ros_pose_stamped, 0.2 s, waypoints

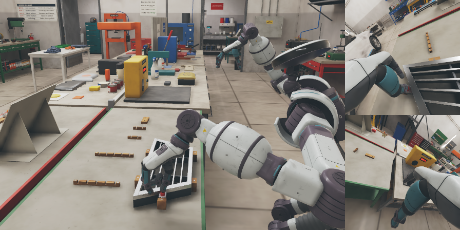R 581 -446 1195, 0 0 -100, 100 0 0, 119, tips 21 -14 152, 30 130 154, 6 130 155. L 519 679 947, 0 -1 -100, -69 -73 1, 10, tips 22 -37 153, 23 -80 155, 9 -54 93. Base. Camera 109 1454 1489, 40 -86 -31, -91 -42 0
right_pose: {position: {x: 0.5811, y: -0.4459, z: 1.1955}, orientation: {x: 0.707, y: 0.707, z: 0.001, w: 0.000}}
right_gripper: {position: 0.1190}
right_thumb: {thumb_x: 0.0213, thumb_y: -0.0136, thumb_z: 0.1519}
right_index: {index_x: 0.0299, index_y: 0.1296, index_z: 0.1536}
right_middle: {middle_x: 0.0057, middle_y: 0.1303, middle_z: 0.1545}
left_pose: {position: {x: 0.5190, y: 0.6791, z: 0.9467}, orientation: {x: 0.930, y: -0.369, z: 0.005, w: 0.005}}
left_gripper: {position: 0.0096}
left_thumb: {thumb_x: 0.0215, thumb_y: -0.0371, thumb_z: 0.1528}
left_index: {index_x: 0.0235, index_y: -0.0798, index_z: 0.1548}
left_middle: {middle_x: 0.0088, middle_y: -0.0543, middle_z: 0.0929}
base: {forward: 0.0000, left: 0.0000, turn_left: 0.000}

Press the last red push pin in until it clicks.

right_pose: {position: {x: 0.5822, y: -0.4445, z: 1.1957}, orientation: {x: 0.707, y: 0.707, z: 0.000, w: 0.000}}
right_thumb: {thumb_x: 0.0212, thumb_y: -0.0135, thumb_z: 0.1519}
right_index: {index_x: 0.0300, index_y: 0.1295, index_z: 0.1536}
left_pose: {position: {x: 0.5196, y: 0.6802, z: 0.9548}, orientation: {x: 0.930, y: -0.369, z: 0.005, w: 0.000}}
left_gripper: {position: 0.0280}
left_thumb: {thumb_x: 0.0215, thumb_y: -0.0211, thumb_z: 0.1538}
left_index: {index_x: 0.0215, index_y: -0.0908, index_z: 0.1548}
left_middle: {middle_x: 0.0080, middle_y: -0.0544, middle_z: 0.0925}
base: {forward: 0.0000, left: 0.0002, turn_left: 0.000}
